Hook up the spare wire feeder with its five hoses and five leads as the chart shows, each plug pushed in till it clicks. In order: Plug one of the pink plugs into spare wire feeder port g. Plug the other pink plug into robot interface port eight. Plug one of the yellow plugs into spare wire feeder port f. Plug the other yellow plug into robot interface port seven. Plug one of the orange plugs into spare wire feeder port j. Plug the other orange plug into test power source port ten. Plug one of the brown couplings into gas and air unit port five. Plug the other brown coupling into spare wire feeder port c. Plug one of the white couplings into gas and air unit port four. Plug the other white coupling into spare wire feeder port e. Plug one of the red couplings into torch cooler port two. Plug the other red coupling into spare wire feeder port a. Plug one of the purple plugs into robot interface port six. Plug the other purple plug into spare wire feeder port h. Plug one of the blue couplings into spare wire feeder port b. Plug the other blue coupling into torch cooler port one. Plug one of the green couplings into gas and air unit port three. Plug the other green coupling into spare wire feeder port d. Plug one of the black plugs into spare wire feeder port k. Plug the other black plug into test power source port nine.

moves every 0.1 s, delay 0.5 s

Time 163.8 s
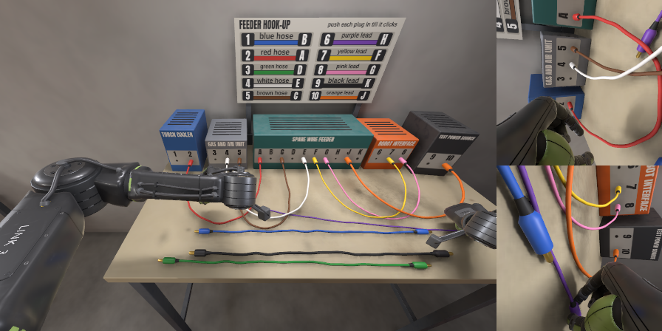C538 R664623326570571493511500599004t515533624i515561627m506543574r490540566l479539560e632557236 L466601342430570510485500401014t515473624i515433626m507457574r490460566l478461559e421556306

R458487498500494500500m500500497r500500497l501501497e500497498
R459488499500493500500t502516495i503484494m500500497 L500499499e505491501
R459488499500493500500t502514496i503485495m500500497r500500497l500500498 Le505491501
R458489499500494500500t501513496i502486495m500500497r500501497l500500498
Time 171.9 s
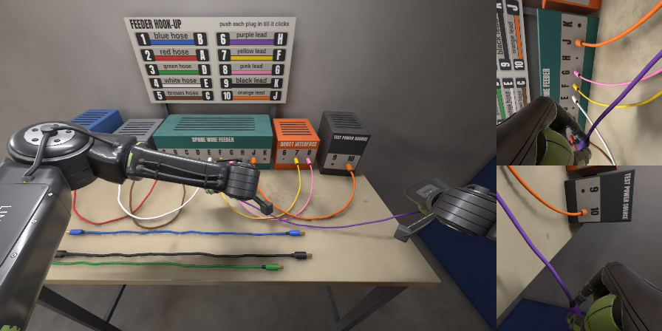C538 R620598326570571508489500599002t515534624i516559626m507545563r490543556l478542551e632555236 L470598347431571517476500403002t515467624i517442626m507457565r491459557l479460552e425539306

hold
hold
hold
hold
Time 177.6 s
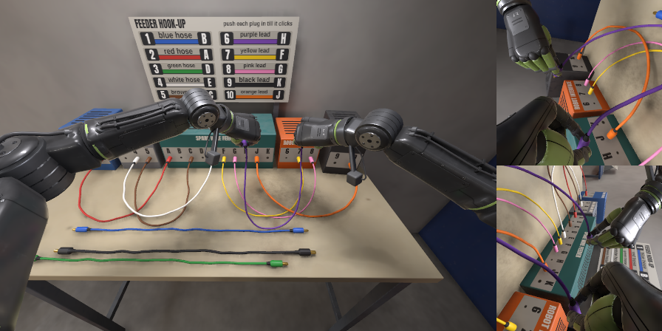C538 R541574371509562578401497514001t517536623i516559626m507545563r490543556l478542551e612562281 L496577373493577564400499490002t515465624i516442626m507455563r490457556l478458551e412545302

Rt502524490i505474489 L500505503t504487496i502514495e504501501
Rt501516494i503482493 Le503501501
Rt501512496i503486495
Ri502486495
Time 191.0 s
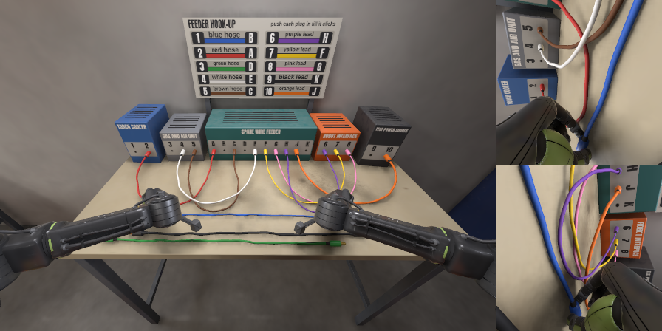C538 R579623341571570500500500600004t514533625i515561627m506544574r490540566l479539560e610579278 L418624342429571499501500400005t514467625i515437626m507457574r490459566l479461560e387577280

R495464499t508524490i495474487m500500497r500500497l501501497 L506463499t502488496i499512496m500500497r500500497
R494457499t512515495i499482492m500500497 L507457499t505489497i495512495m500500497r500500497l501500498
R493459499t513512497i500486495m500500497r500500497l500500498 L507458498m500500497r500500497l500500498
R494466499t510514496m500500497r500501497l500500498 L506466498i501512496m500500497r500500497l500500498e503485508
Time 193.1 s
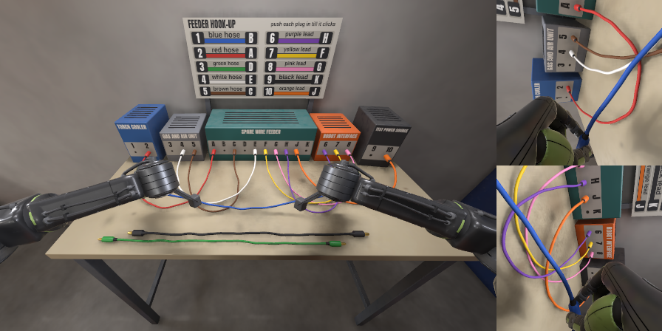C538 R576598341571570500500500600003t517534624i515559626m506545563r490543555l478542550e609570283 L422598342429571499500500400003t516465624i515439625m507455563r490458557l478459551e388567284

hold
hold
hold
hold
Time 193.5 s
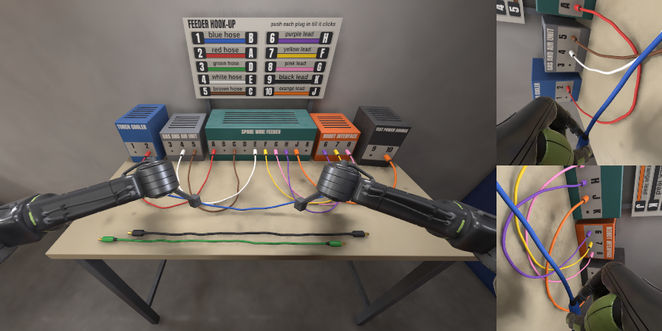C538 R576599341571570500500500600003t516534625i515559626m506545563r490543555l478542550e609570283 L422598342429571499500500400003t515464624i515439625m507455563r490457556l478459551e388567284

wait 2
B503503500
B512512500
L499500500 B523523500
B533532500
B539537501
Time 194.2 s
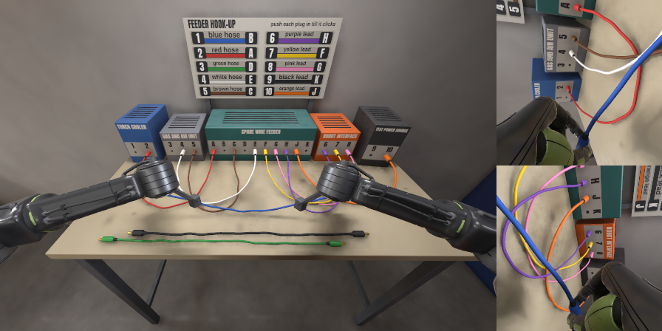C538 R576598341571570500500500600003t514534625i515559626m506545563r490543555l478542550e609570283 L422598342429571499500500400003t515464624i515439625m507455563r490457556l478459551e388567284

B540539501
B537537500
B531530500
B521520500
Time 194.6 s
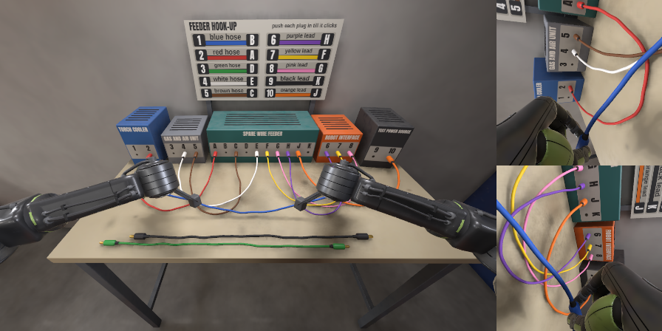C538 R575598341571571501500500600003t514534625i515559626m506545563r490543555l478542550e606570285 L421598343429570500500500400003t515464624i515439625m507455563r490457556l478459551e385567286

B509509500
hold
Rt503514495
hold
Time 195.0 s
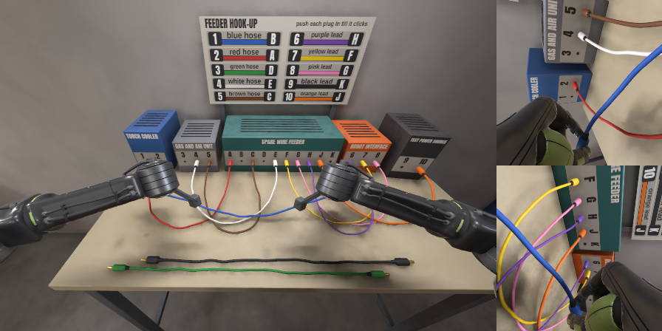C538 R576599340571570500500501600003t514534625i515559626m506545563r490543555l478542550e610570282 L422599342429571499501499400003t515464624i515439625m507455563r490457556l478459551e389567283

hold
R497500502500500500500
hold
hold
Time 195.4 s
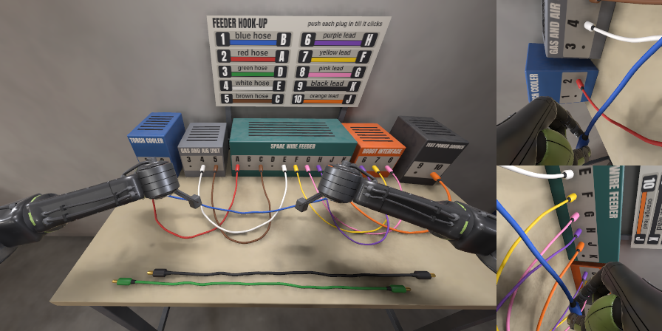C538 R576598339571570500500500600003t514534625i515559626m506545563r490543555l478542550e610570281 L422598341429571499501500400003t515464624i515439625m507455563r490457556l478459551e389566283

hold
Lt500489496
hold
hold
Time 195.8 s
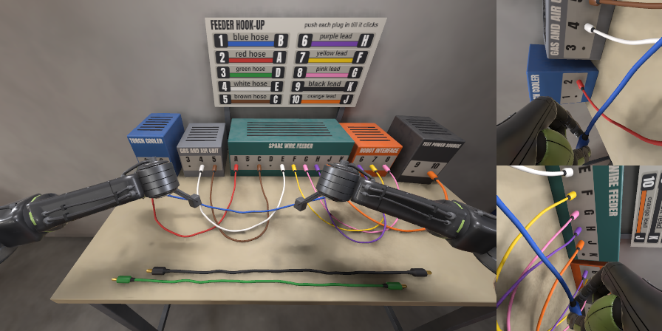C538 R576599341571570500500500600003t515534624i515559626m506545563r490543555l478542550e609570283 L422599342429571499501500400003t515464624i515439625m507455563r490457556l478459551e388567284

hold
hold
hold
hold
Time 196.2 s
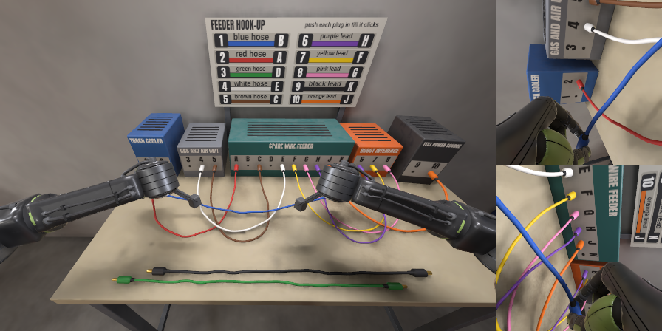C538 R575599340571571500500500600003t515534624i515559626m506545563r490543555l478542550e609570283 L422598342429571500500500400003t515465624i515439625m507455563r490457556l478459551e388567284

R490498506500494500500 L498498504501507501500
R480497513500486500500 L495497511503514501500
R471496519500480500500 L492497516504520501500t502486496i503514495
R465495523500476500500t501516495i503483494 L490497519505524502500t502483495i503517494
R462495525500474500500t501519494i503481493 L490497521505526502500t503481493i503520492
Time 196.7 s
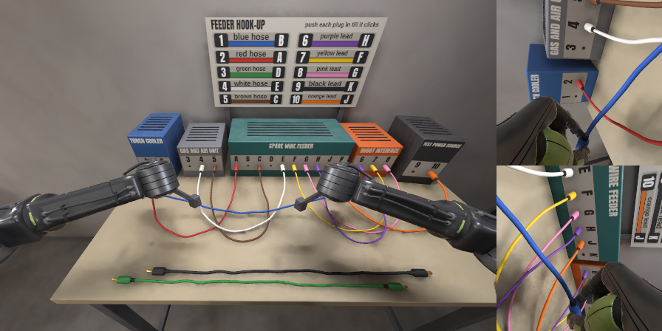C538 R576599340571571500500500600003t515534624i515559626m506545563r490543555l478542550e609570283 L422599342429571499501500400003t514465624i515439625m507455563r490457556l478459551e388567284

R462496525500474501500t502521492i504478491 L490496521505527501500t503478492i503522491
R461497524500474501500t503524490i504476489 L489496519504527501500t504475489i504524489
R461496521500474501500t504527489i505473487e492494508 L488497517503528501500t505473488i505527488
R460497518500473501500t505529488i505471486e491495508 L488498516501528501500
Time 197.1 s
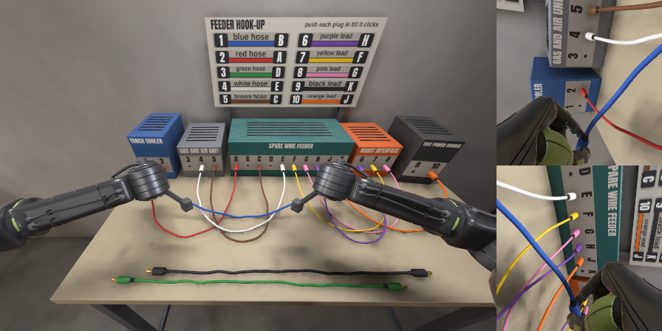C538 R568598346570571512482500598003t515534624i516559626m506545563r490543555l478542550e607570285 L420598347430570514483503402003t514465624i516439625m507455563r490457556l478459551e383565279

R460498516500474501500 L488498514499527501500i502527487
R463499513500477501500t508529488i504471486 L489498511499524501500
R468498510500480501500i506472486 L490498509498521501500
R470499508500481501500 L491499507498519501500
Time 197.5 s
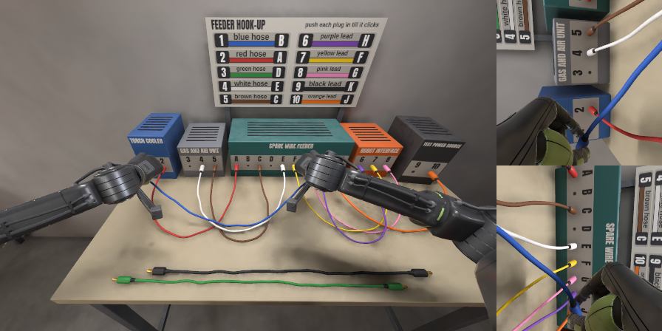C538 R551597358560571536447501585002t514534624i517559626m506545563r490543555l478542550e603569288 L416597357439566544447508415002t513464624i517440625m507455563r490457556l478459551e374563266

R472500507500482501500 L492498506498518501500
R472500505500483501500 L492498505497517501500
R472499505500483500500 L493498505496518501500t507476490i505524489
R466500506500480500500t507527489i505474488 L491499506495521501500t507474489i505527488e507511515
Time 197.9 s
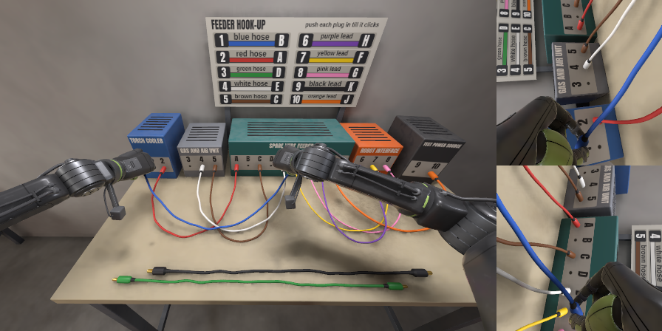C538 R534596367543572555420501561002t512534624i516558626m506545563r490543555l478542550e599568292 L412597364459566563419506441001t512464624i515440625m507455563r490457556l478459551e370559258

R460500508500477501500t507523491i504479491 L490500507495524501500
R464500507500480501500t506526489i504476489 L491500506496522501500
R474500505500485501500t505529488i505473488 L494498505497517501500
R487498502500491501500t504527489i503474488 L498498501498509501500t503480492i503521491m500499499l500499499
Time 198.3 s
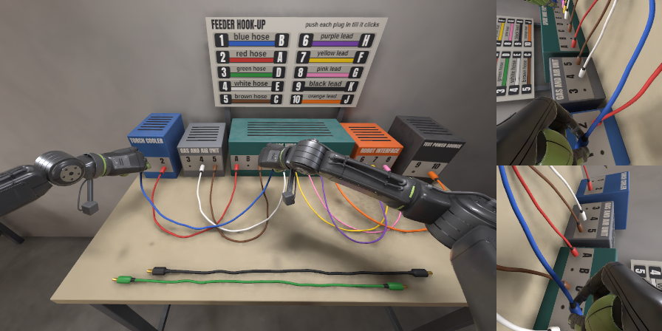C538 R520597370526573564407501538002t513534624i516558626m506545563r490543555l478542550e595567295 L408597368475568569407503463001t513464624i515440625m507455563r490457556l478459551e370556257

Rt503519493i501481492 L501497499t502488496i501513495r500499499
R501498498500499500500t502514495i502486495 Lt502489497i501512496
hold
Rt502514496 Lt501488496
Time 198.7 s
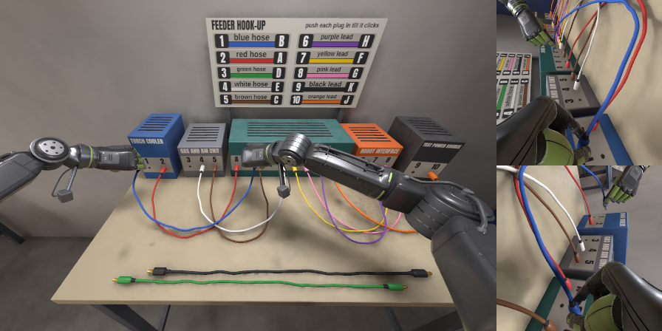C538 R504598374506573568400500509003t516534624i518559626m506545563r490543555l478542550e587566299 L404598371496572569400501494002t515464624i516440625m507455563r490457556l478459551e374561264

hold
hold
R502499498 L502498499
R502500498
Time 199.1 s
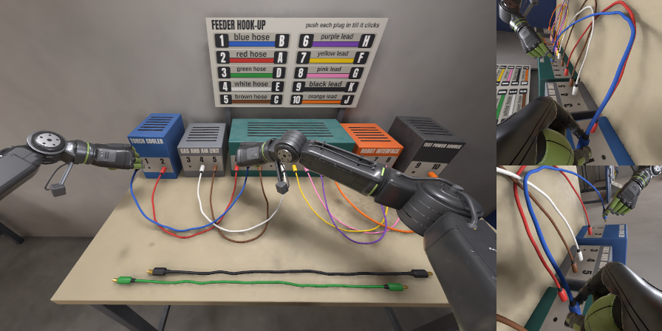C538 R500597375500573569400500501003t516534624i516559626m506545563r490543555l478542550e584566301 L403597371501573568400500502003t516465624i516439625m507455562r490457555l478458550e375561267

L502498499
hold
hold
Rt500514495
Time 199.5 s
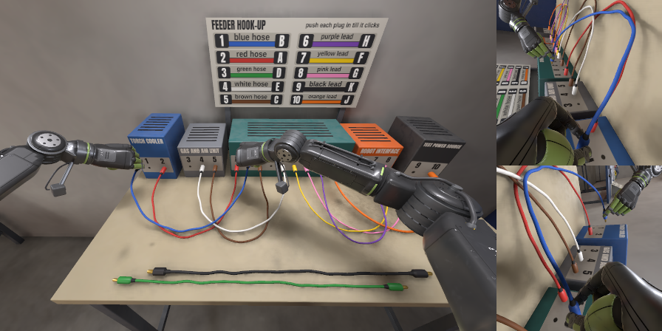C538 R500597375500573568400500500003t516534625i516559626m506545563r490543555l478542550e584565301 L403598372501573568400500501003t516465624i515439625m507455562r490457555l478458550e375561268

hold
Lt499488496i502513496
hold
hold
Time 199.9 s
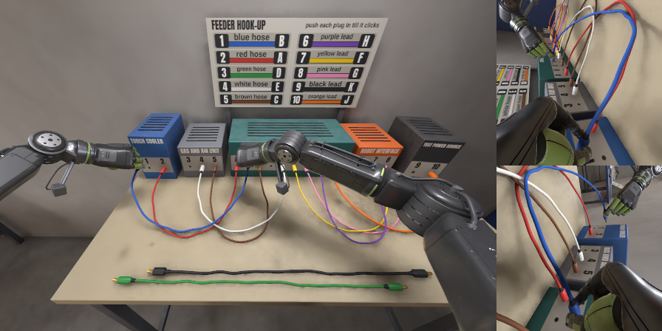C538 R500598375500573568400500501003t517534625i516559626m506545563r490543555l478542550e585566300 L404598372501573568400500501003t516465624i515439625m507455562r490457555l478458550e375561268

hold
hold
hold
hold
